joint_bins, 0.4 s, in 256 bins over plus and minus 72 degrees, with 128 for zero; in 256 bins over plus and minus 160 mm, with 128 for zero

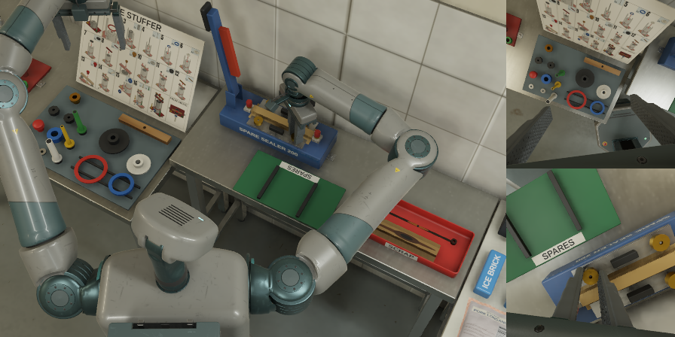R joints 96 48 -86 104 -84 97 121, 596 -280 904, 0 0 -100, 91 42 0, 24. L joints 135 19 -125 55 -47 102 -153, 681 231 1192, 0 0 -100, 0 -100 0, 128. Torso joints 570. Base. Camera -488 -181 2447, 53 1 -85, 0 -100 -2

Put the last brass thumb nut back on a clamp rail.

126 128 130 128 127 129 45 78 128 128 128 129 128 128 128 255 129 128 128 128
